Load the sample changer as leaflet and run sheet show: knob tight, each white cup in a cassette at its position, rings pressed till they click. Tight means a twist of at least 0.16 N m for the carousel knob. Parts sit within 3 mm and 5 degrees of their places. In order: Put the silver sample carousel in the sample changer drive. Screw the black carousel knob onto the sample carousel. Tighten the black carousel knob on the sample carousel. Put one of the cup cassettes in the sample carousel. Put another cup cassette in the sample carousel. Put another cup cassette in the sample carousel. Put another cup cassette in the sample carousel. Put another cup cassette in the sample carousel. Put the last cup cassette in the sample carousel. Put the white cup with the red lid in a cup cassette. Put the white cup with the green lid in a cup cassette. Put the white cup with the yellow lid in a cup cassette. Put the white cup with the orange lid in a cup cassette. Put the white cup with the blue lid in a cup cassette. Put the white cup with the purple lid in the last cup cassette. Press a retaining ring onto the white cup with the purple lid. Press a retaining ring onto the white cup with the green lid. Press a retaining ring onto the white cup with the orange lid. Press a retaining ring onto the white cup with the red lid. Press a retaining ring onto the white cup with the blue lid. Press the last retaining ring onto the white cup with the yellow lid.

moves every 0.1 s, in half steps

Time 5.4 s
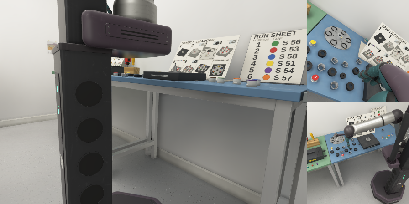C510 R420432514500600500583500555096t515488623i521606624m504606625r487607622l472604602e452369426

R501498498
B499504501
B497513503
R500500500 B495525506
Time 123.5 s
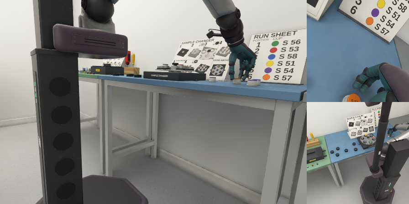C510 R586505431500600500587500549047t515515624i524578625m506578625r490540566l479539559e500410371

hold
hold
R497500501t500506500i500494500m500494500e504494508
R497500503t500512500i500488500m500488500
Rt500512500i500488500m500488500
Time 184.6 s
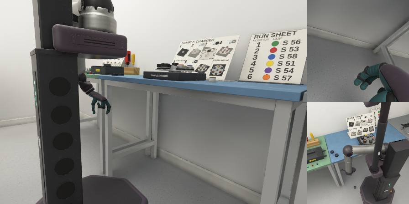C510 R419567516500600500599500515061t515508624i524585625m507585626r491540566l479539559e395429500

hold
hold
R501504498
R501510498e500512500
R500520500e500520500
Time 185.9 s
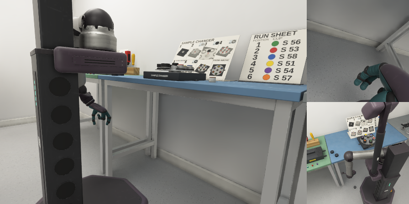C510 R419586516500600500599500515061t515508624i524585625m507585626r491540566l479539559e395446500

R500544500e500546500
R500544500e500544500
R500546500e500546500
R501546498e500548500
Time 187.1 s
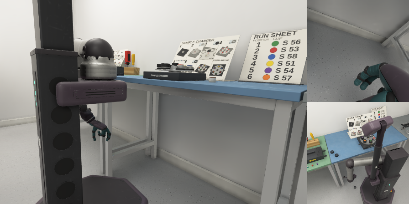C510 R419613516500600500599500515061t515508624i524585625m507585626r491540566l479539559e394473500

R500554500e502554501
R500554500e502556501
R501556498e500558500
R501556498e500558500
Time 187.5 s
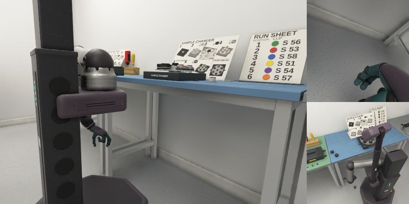C510 R419623516500600500599500515061t515508624i524585625m507585626r491540566l479539559e395483500

R501554498e500554500
R500552500e500554500
R500552500e500554500
R500554500e502556501
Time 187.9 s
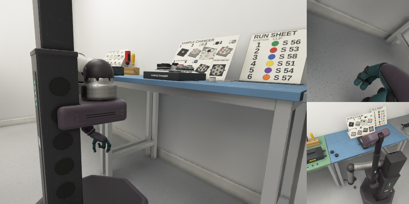C510 R419633516500600500599500515061t515508624i524585625m507585626r491540566l479539559e394492500

R502554501e502556501
R503556499e502558501
R501554498e500556500
R501554498e500556500
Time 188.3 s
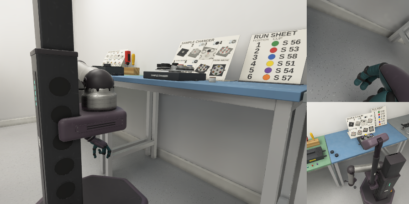C510 R419643516500600500599500515061t515508624i524585625m507585626r491540566l479539559e395502500

R500554500e500556500
R500554500e500554500
R500554500e500556500
R500552500e500554500
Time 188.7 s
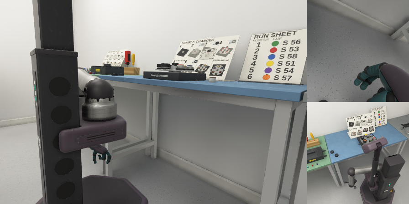C510 R419652516500600500599500515061t515508624i524585625m507585626r491540566l479539559e395512500

R500554500e502554501
R500552500e502554501
R501550498e502552501
R501544498e501546498
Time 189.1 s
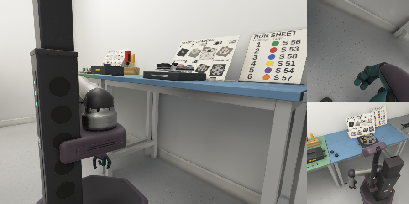C510 R419662516500600500599500515061t515508624i524585625m507585626r491540566l479539559e395522500

R501538498e501540498
R500530500
R500522500e502524501
R500514500
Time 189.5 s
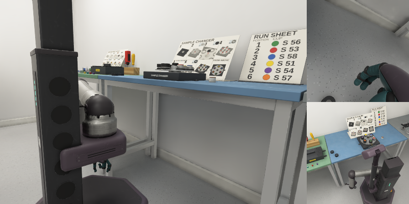C510 R419667516500600500599500515061t515508624i524585625m507585626r491540566l479539559e395527500

hold
R500502500
hold
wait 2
R500502500
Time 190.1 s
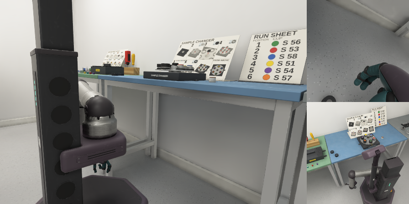C510 R419667516500600500599500515061t515508624i524585625m507585626r491540566l479539559e395528500

R500512500e500512500
R501526498e500528500
R501544498e500546500
R501558498e499558502
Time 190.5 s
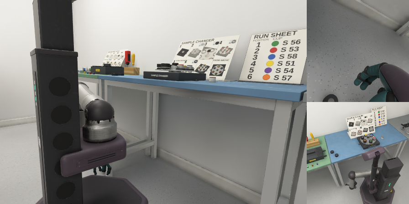C510 R419673516500600500599500515061t515508624i524585625m507585626r491540566l479539559e395533500

R500560500e499562502
R500558500e499558502
R500550500e500552500
R500550500e500552500
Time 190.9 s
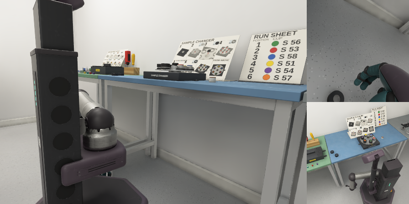C510 R419683516500600500599500515061t515508624i524585625m507585626r491540566l479539559e395543500

R500550500e500552500
R500550500e500552500
R500542500e501542498
R500528500e501530498
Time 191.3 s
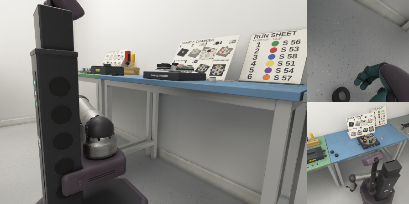C510 R419692516500600500599500515061t515508624i524585625m507585626r491540566l479539559e395552500

hold
hold
hold
R510510501
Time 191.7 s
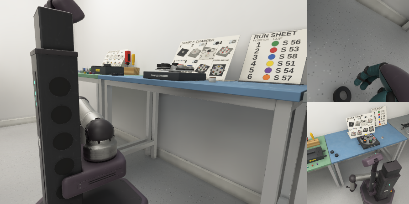C510 R419692516500600500599500515061t515508624i524585625m507585626r491540566l479539559e395553500

R520522502
R535542503
R541558503
R539574502
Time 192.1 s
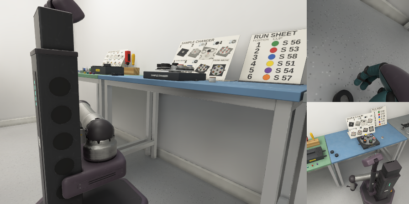C510 R425700517500600500599500515061t515508624i524585625m507585626r491540566l479539559e396560501

R530580503
R518568502e503568503
R508550501e497550497
R500526500
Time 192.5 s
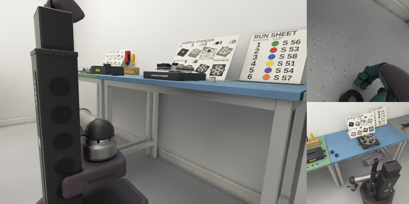C510 R428712517500600500599500515061t515508624i524585625m507585626r491540566l479539559e397572503

hold
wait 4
R500500500
R501500503
hold
